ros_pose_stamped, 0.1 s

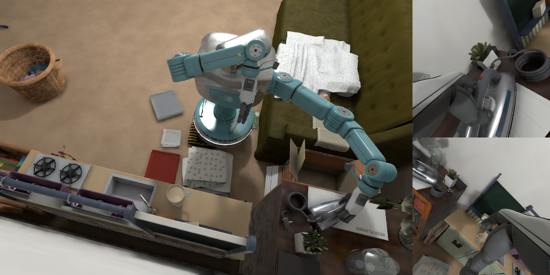R 466 77 1026, 0 0 -100, 100 0 0, 96, tips 15 -12 123, 21 106 124, 4 106 125. L 710 538 846, 0 0 -100, -98 17 0, 32, tips 16 -23 124, 21 -71 125, 4 -70 124. Camera 1023 14 1798, -46 -6 -89, -23 97 5
right_pose: {position: {x: 0.4662, y: 0.0774, z: 1.0258}, orientation: {x: -0.707, y: -0.708, z: -0.001, w: 0.001}}
right_gripper: {position: 0.0960}
right_thumb: {thumb_x: 0.0150, thumb_y: -0.0120, thumb_z: 0.1231}
right_index: {index_x: 0.0212, index_y: 0.1056, index_z: 0.1243}
right_middle: {middle_x: 0.0040, middle_y: 0.1063, middle_z: 0.1253}
left_pose: {position: {x: 0.7100, y: 0.5385, z: 0.8463}, orientation: {x: 0.643, y: -0.766, z: -0.001, w: 0.002}}
left_gripper: {position: 0.0321}
left_thumb: {thumb_x: 0.0157, thumb_y: -0.0231, thumb_z: 0.1235}
left_index: {index_x: 0.0209, index_y: -0.0707, index_z: 0.1247}
left_middle: {middle_x: 0.0043, middle_y: -0.0698, middle_z: 0.1244}

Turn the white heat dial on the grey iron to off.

right_pose: {position: {x: 0.4665, y: 0.0773, z: 1.0257}, orientation: {x: -0.707, y: -0.708, z: -0.001, w: 0.001}}
left_pose: {position: {x: 0.7099, y: 0.5386, z: 0.8453}, orientation: {x: 0.679, y: -0.734, z: 0.000, w: 0.002}}
left_gripper: {position: 0.0164}
left_thumb: {thumb_x: 0.0157, thumb_y: -0.0351, thumb_z: 0.1215}
left_index: {index_x: 0.0209, index_y: -0.0638, index_z: 0.1237}
left_middle: {middle_x: 0.0043, middle_y: -0.0678, middle_z: 0.1243}
